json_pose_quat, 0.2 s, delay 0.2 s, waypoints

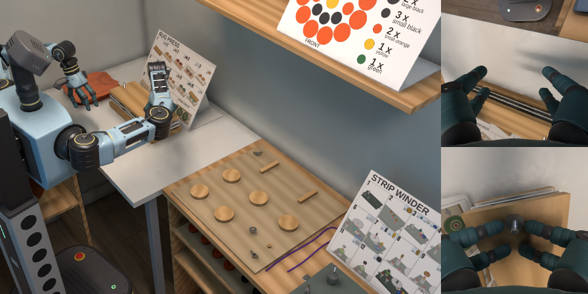R 552 -35 80, 0 0 -100, -94 35 0, 23, tips 19 -20 109, 19 20 109, -19 13 108, -19 -12 108. L 340 164 161, 3 -31 -95, 1 95 -31, 77, tips 19 47 131, 19 -47 131, -19 -47 131, -19 48 131. Base. Camera -531 -1308 1257, 59 51 -63, 66 -75 1
{"right": {"position": [0.552, -0.035, 0.080], "rotation": [0.001, 0.570, -0.822, 0.002], "gripper": 0.023, "thumb": [0.019, -0.020, 0.109], "index": [0.019, 0.020, 0.109], "middle": [-0.019, 0.013, 0.108], "ring": [-0.019, -0.012, 0.108]}, "left": {"position": [0.340, 0.164, 0.161], "rotation": [0.017, 0.001, 0.987, -0.157], "gripper": 0.077, "thumb": [0.019, 0.047, 0.131], "index": [0.019, -0.047, 0.131], "middle": [-0.019, -0.047, 0.131], "ring": [-0.019, 0.048, 0.131]}, "base": [0.000, 0.000, 0.000]}

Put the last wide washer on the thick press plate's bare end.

{"right": {"rotation": [0.000, 0.566, -0.824, -0.002], "gripper": 0.034, "thumb": [0.019, -0.025, 0.110], "index": [0.019, 0.025, 0.109], "middle": [-0.019, 0.024, 0.109], "ring": [-0.019, -0.023, 0.109]}, "left": {"position": [0.340, 0.163, 0.161], "rotation": [0.017, 0.001, 0.988, -0.157], "gripper": 0.078, "thumb": [0.019, 0.048, 0.132], "index": [0.019, -0.048, 0.131], "middle": [-0.019, -0.048, 0.131], "ring": [-0.019, 0.047, 0.131]}}
